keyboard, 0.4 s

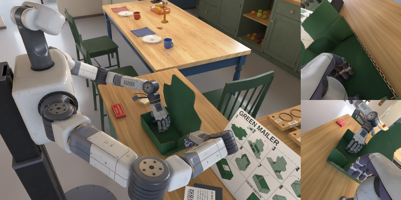R 162 770 665, -7 99 14, -43 -16 89, 50, tips 15 14 124, 21 79 125, 4 79 125, -12 80 122, -27 82 110. L 24 904 958, 1 100 0, -44 0 90, 43, tips 15 -18 123, 21 -77 125, 4 -76 125, -12 -77 121, -28 -79 110. Base. Camera 1700, -1 60 80, 100 2 0

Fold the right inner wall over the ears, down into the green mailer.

R> d1 f35 L> x4
